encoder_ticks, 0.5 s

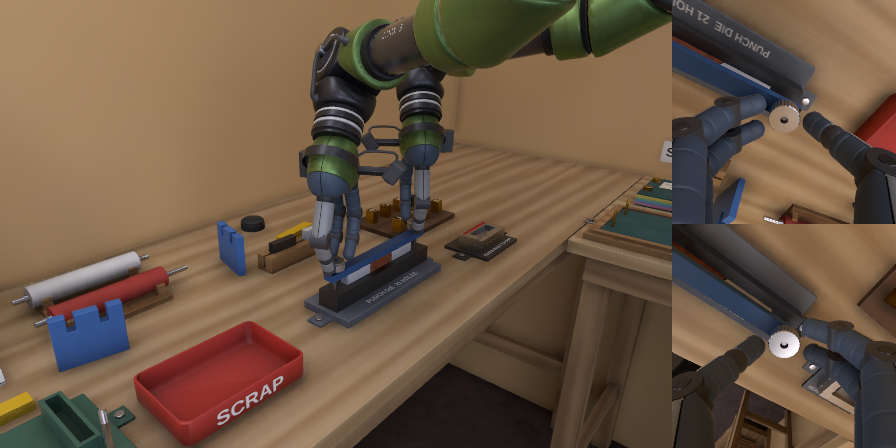R joints -9 20 57 33 -100 56, 523 -95 84, 0 0 -100, 66 -75 0, 30, tips 0 -24 145, 12 23 146, -12 23 147. L joints -23 24 52 -27 -105 -44, 522 88 85, 0 -1 -100, -40 92 -1, 29, tips 0 24 145, 12 -22 146, -12 -23 146. Torso joints 816. Base. Camera 121 535 368, 62 -69 -37, -75 -67 0
1949,2279,2700,2423,910,2688,30,0,-24,145,12,23,146,-12,23,147,1790,2316,2645,1741,852,1543,29,0,24,145,12,-22,146,-12,-23,146,816,0,0,2048

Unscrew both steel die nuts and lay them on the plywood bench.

1947,2122,2911,2457,1354,3357,30,0,-23,146,12,23,146,-12,22,147,1771,2138,2893,1614,1295,831,29,0,23,145,12,-23,146,-12,-23,146,816,0,0,2048
